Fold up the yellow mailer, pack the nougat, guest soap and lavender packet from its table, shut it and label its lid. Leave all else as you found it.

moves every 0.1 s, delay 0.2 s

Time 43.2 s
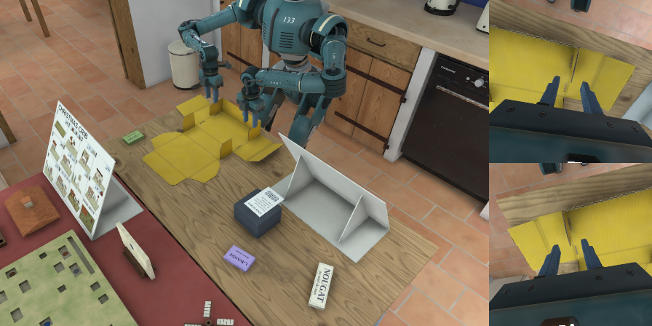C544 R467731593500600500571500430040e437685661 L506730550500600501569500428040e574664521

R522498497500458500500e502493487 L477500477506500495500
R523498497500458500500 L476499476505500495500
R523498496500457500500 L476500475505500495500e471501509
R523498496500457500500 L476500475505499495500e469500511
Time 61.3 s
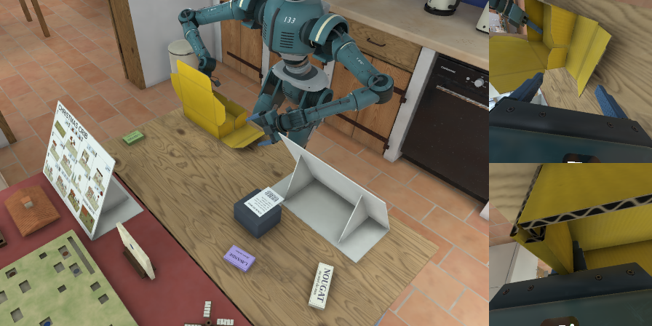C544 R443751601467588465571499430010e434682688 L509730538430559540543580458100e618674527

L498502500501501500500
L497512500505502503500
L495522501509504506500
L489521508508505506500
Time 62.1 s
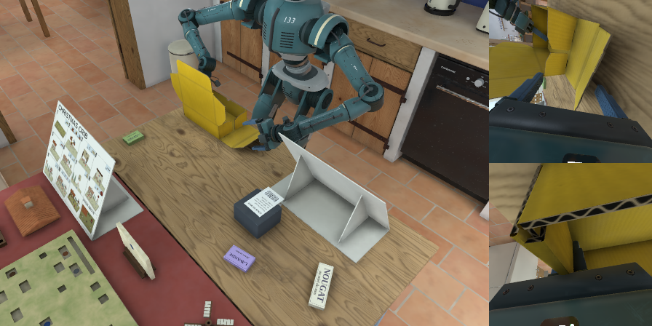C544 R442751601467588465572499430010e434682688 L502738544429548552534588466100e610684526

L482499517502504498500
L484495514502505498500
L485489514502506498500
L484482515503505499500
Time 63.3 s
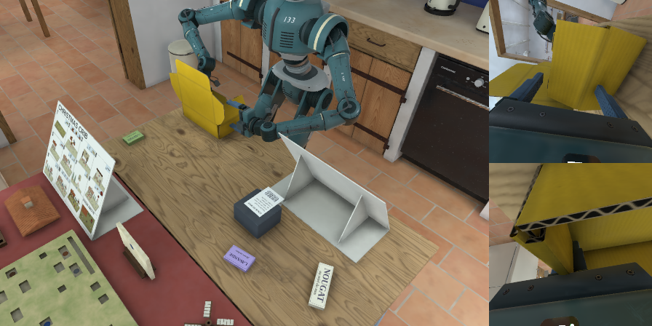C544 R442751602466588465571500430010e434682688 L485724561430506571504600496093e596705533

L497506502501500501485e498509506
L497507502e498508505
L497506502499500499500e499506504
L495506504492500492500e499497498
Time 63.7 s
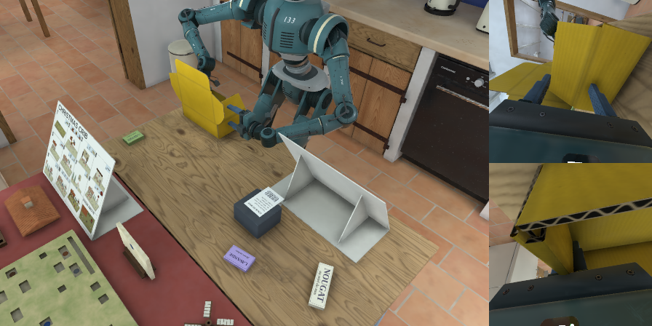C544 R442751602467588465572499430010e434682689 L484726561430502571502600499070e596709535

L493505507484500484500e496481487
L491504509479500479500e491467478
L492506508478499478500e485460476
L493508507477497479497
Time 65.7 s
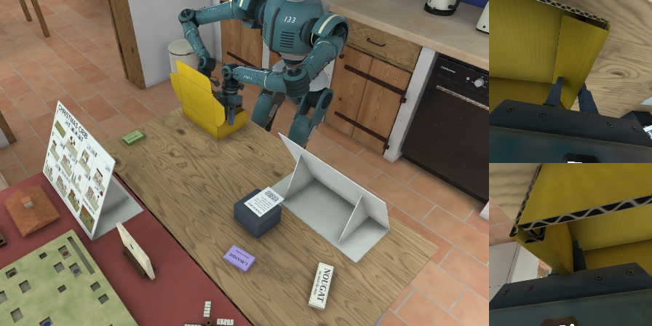C544 R442751602466588466571501430010e434682688 L483740563488595471570487430027e546672532

L500520500502500510500
L500519501500500507500
L499519501498500504500
L499519501496500502500
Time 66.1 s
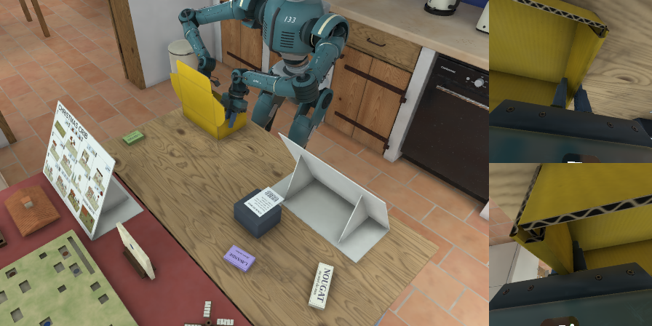C544 R442751602466588466571501430010e434682688 L483742562472592474570501429013e554675528

L499518501496499502500
L499519500497499502496
L499521500497499501500
L498523498497499502500e495510505
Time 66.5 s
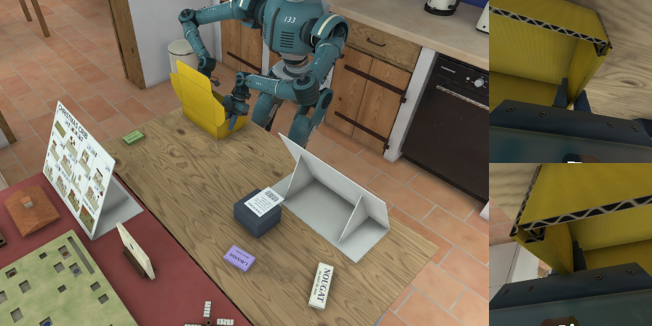C544 R442751602466588466571501430010e434682688 L483745561467589469570501428011e555678528

L498522498496499502500
L498518498
hold
hold
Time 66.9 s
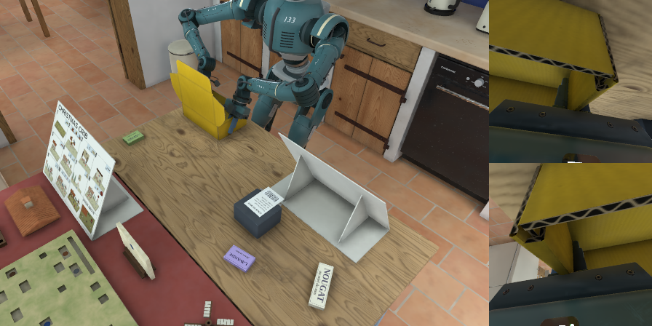C544 R442751602466588466571501430010e434682688 L483749561464587466570501428009e554679529

hold
hold
L498516499
L498518499
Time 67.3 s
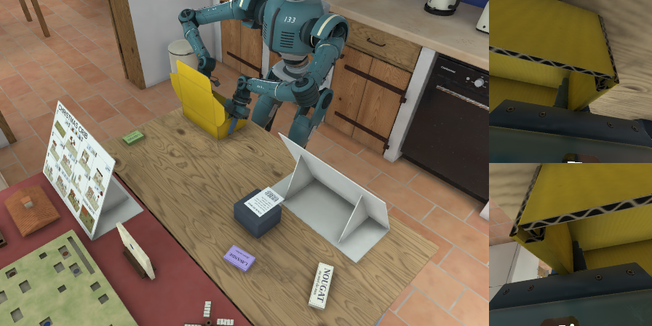C544 R442751602466588466571501430010e434682688 L483749561464587466570501428009e554679529

L498519499
L498520499
hold
L498520499
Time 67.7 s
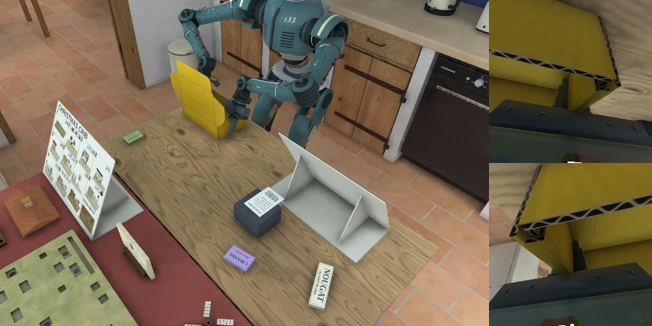C544 R442751602466588466571501430010e434682688 L483750561464587467570501429010e554680529

hold
hold
L498520499
L498519499498499500525
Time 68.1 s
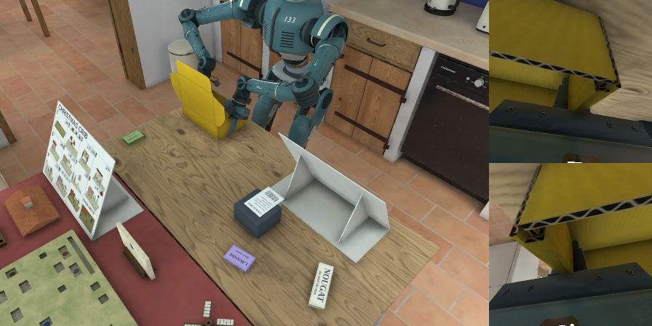C544 R442751602466588466571501430010e434682688 L483750561465587467570501428010e554680529

L498515499
L498511499
L498507498
L500500500
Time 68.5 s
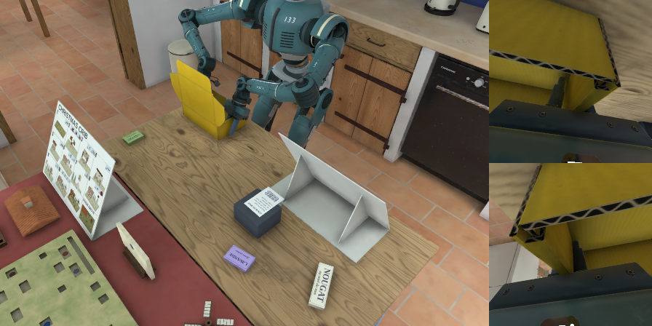C544 R442751602466588466571501430010e434682688 L483750561465588468569501428032e554680529

L504488504
L510473510
L515459515e499478496
L514452517499502499510
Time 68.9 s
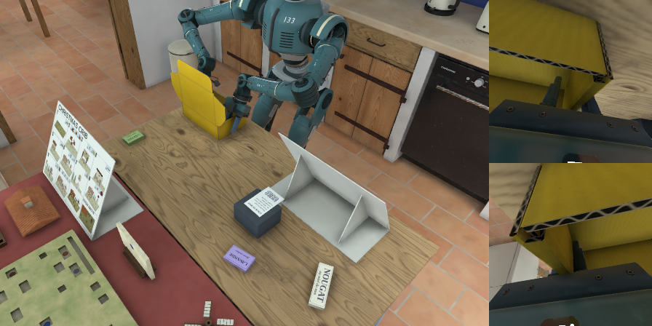C544 R442751602466588466571500430010e434682688 L484746563465587466570501429035e554679529

R499512501 L508451513499510495500
L500450509499518492500
L492450505499524488500
L488451503499527486500e499461502
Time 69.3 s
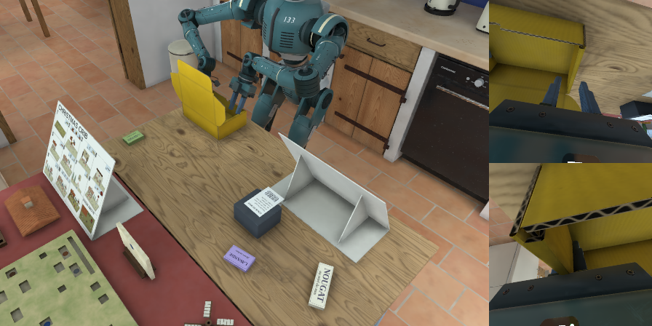C544 R442751602466588466571501430010e434682688 L490722570465589469559495419035e554665527

L486451502499529486500e497464505
L486450502498530486500
L487452501498530486500
L486454500499530486500
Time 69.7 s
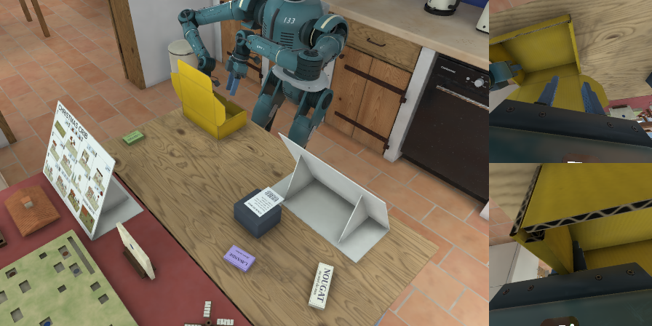C544 R442751602466588466571501430010e434682688 L485700571474594480519484403045e553650529

L483458498499530487500
L480462495500530488500
L475468492503530489500
L472473489505530489500
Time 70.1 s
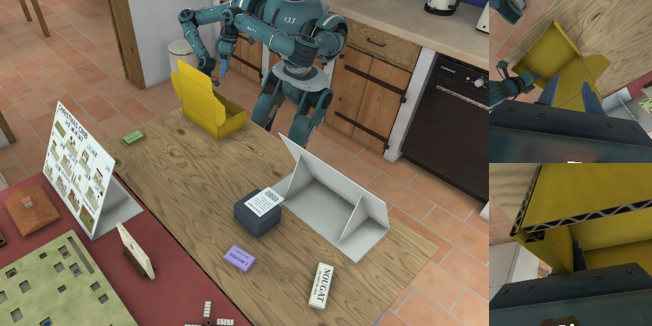C544 R442751602466588466571500430010e434682688 L478681570485598488472484405045e547642534

L471480488506531489500e476490523
R499511501 L472489487506526491500e478487525
L475502485503516496500
L481510486500507499500
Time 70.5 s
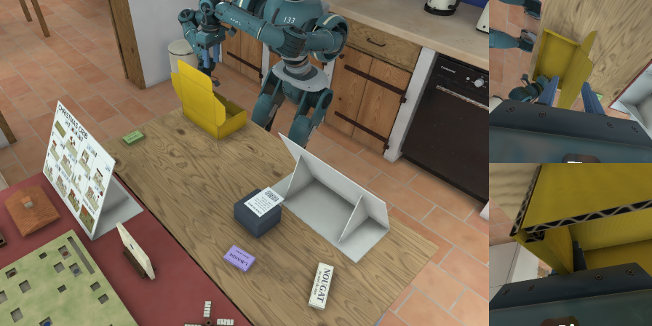C544 R442751602466588466571500430010e434682688 L467672566499600500433499425045e537638544

L490509491
hold
hold
hold
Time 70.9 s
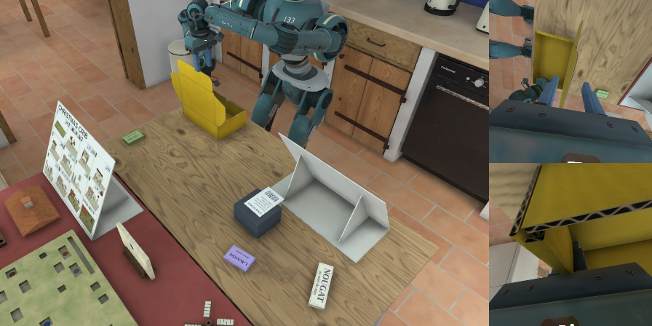C544 R442751602466588466571500430010e434682688 L462674562500600500429500430045e533639547

hold
L498501499
L497502499
hold
hold
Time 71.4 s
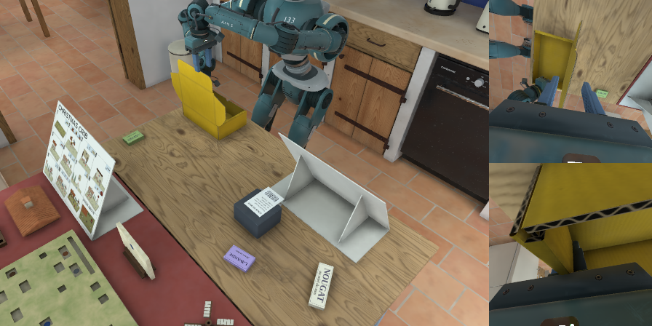C544 R442751602466588466571500430010e434682688 L462674562500600500429500430045e533639547

hold
L498512500501500499485
L497523501
L496528501501501499500
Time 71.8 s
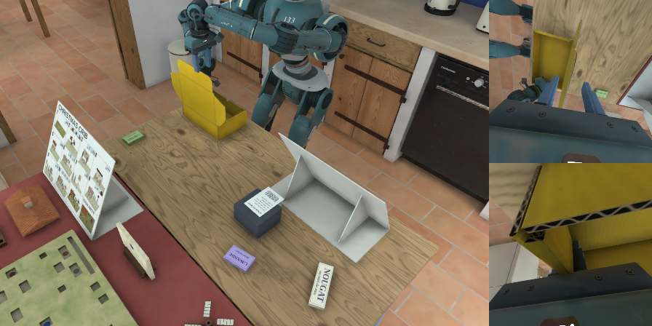C544 R442751602466588466571500430010e434682688 L462676562500600500429500430045e533640547

L496528501
L496528502
L497525501500501500470e498508498
L498515500
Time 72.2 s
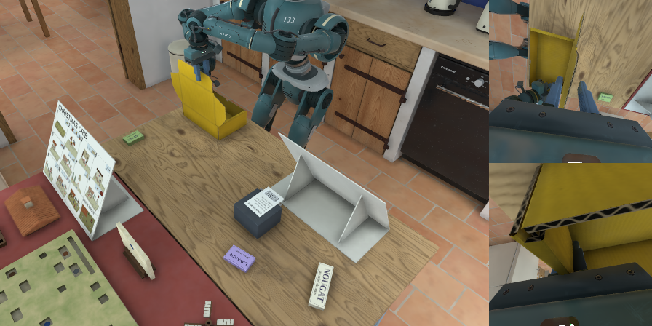C544 R442751602466588466571500430010e434682688 L460688563501600501428502430030e532647545

L498505500
hold
hold
hold
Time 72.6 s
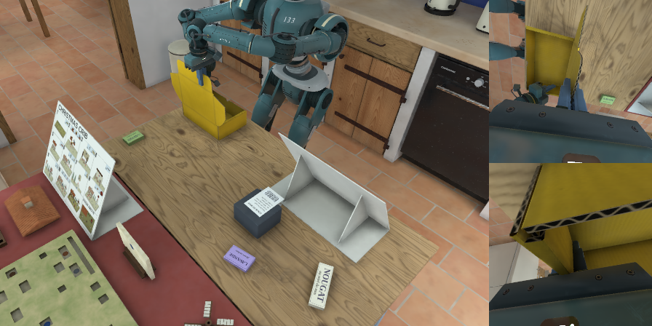C544 R442751602466588466571500430010e434682688 L460692563501600501428501431003e532647545

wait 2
L499501499499500501500
L498502499493500507500
L498502498486499515500
L498503499481499519500
L498503498480500520500
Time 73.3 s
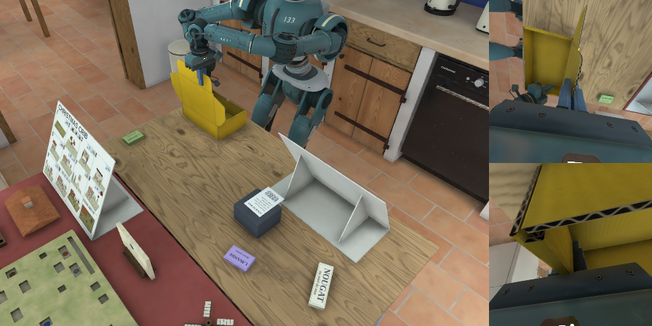C544 R442751602466588466571500430010e434682688 L460692563493600494428491431002e536646542

L498504498480500520500
L497504497480499520500
L497504497480499519500e504491500
L497504496479499519500
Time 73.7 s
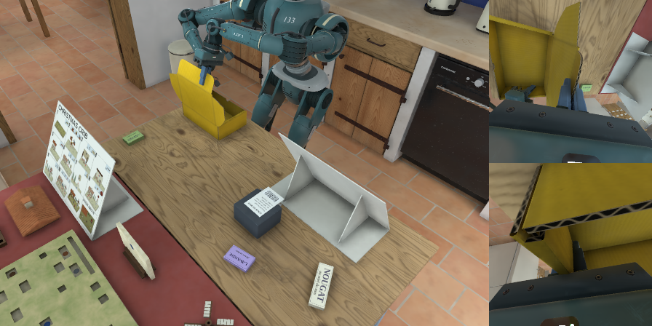C544 R442751602466588466571500430010e434682688 L460692563464588468437452439002e542643537

L496505496479498520500
L496505496479498519500
L496505495478498520500
L496506495478498521500
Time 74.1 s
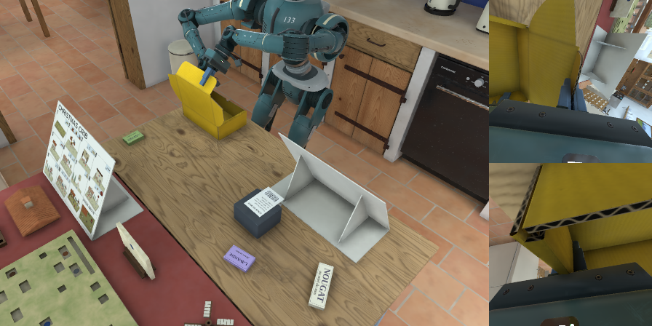C544 R442751602466588466571501430010e434682688 L459693563443564449454423455002e542641538

L496505495478497520500
L498504497482497517528e478512518
L501500500496497502500
L505496503511497486537
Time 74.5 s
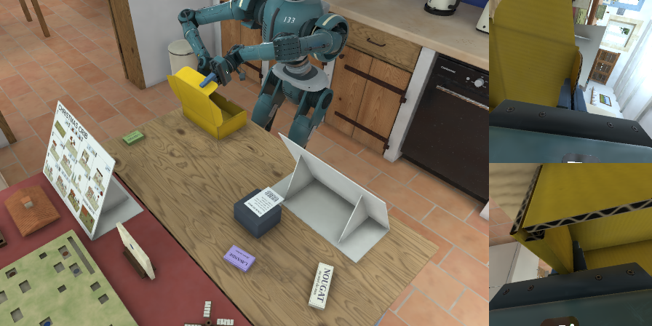C544 R442751602466588466571500430010e434682688 L459695562428525435482403482002e535646542

L511489509520498478500
L516483516522500477500e521479489
L521474522520500480500e518477494
L524468525516500484500e514478499
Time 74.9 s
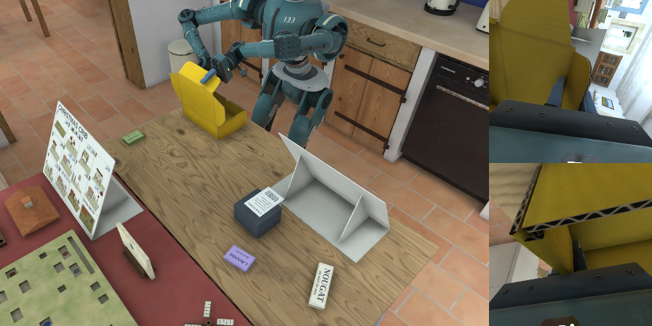C544 R442751602466588466571500430010e434682688 L462692565435544438468410469035e540640540

L522469523511500488500e510481501
L519472519507500492500e507484503
L511483511503500496500e503490503
hold
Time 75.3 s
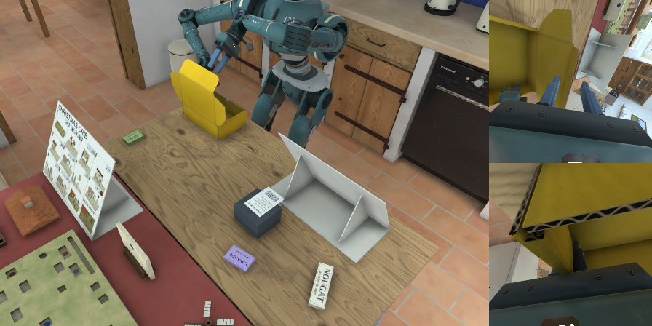C544 R442751602466588466571500430010e434682688 L473679575447569450450428452040e545632540

hold
hold
R499509501498499502525 L507503491503494500503
R499507501 L516504482506488501505
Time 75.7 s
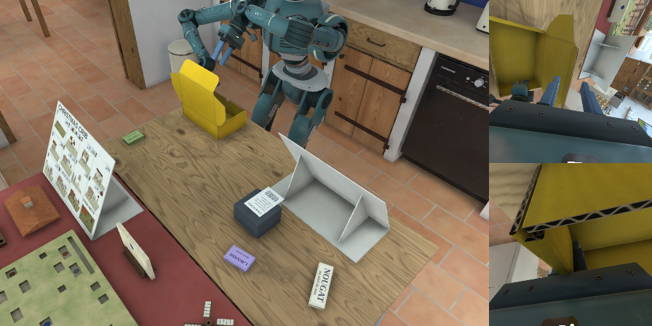C544 R442751602466588466571500430010e434682688 L475676577449571451449429451040e545631541

R499506501 L523505475508485502500
R499503501 L526506473509484501504
R502496504 L526507473510482501500
R506486508 L526506473509482502503
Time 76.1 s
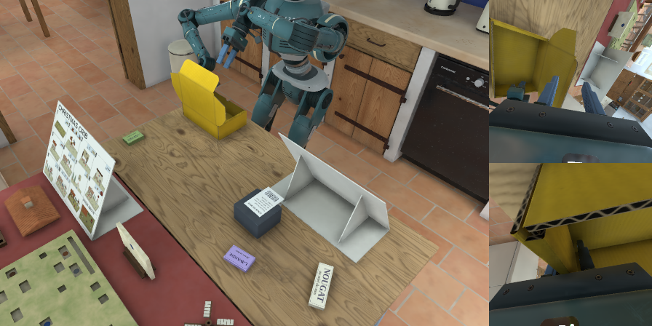C544 R442750602466587466572500430034e434682688 L482677569456574450460434437049e553634534

R512468513498500501500 L527506474509482502500e529505485
R516455518499501500503 L529507473510482501503
R509452523500504499500 L528507474509482501500
R495454526501508498506e502476524 L528509475509482502503
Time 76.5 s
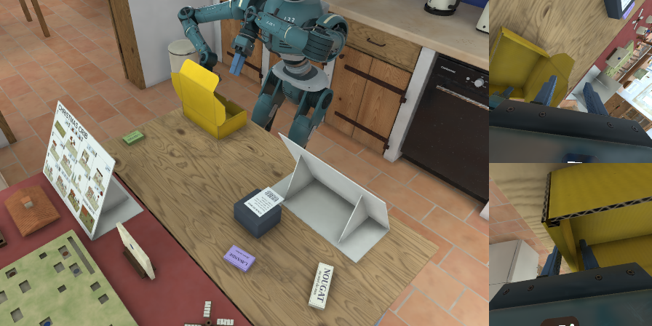C544 R445741606465587465571500430036e434678694 L494680557467581451481443420055e565637527

R476461527502513496500e504476527 L528511476509482502500
R461469528502518494506e507480528 L528513477510482501503
R453473528502520494500 L528516478510482501500
R452474529502520494506 L527517479509482502500
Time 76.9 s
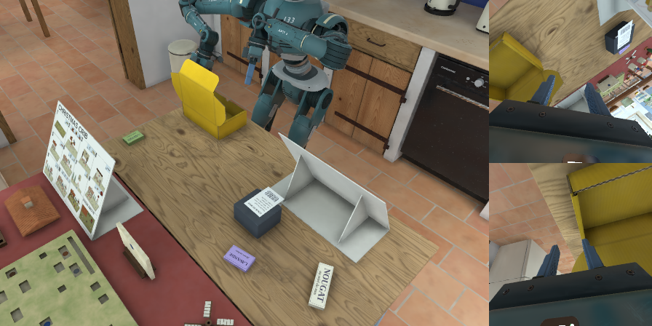C544 R440722617464589471560499420048e435668705 L506684546477587456506456411061e579643523

R453478530502520494500 L527519481509482502500
R453482532502521494506 L527520482510482501505
R453491534502517495500 L527521483510482501500
R453500536502513496505 L526521483509482502500
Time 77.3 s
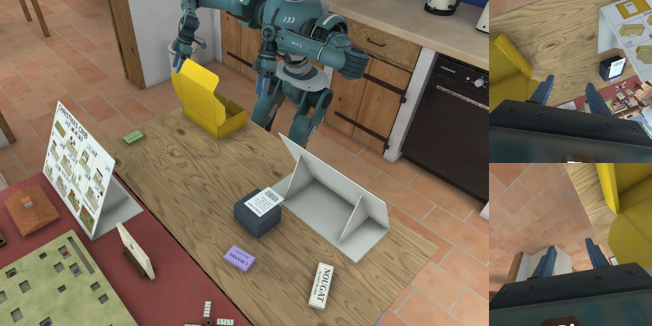C544 R419712630466593485533497406060e439664714 L518692537486592464531470410065e594650521

R455510538502511497500 L527522484509482502500
R457516539501509498504 L527522484509482502505
R459519539501508498500 L526521484509482501500
R459520539501509498505 L525521484510482501500
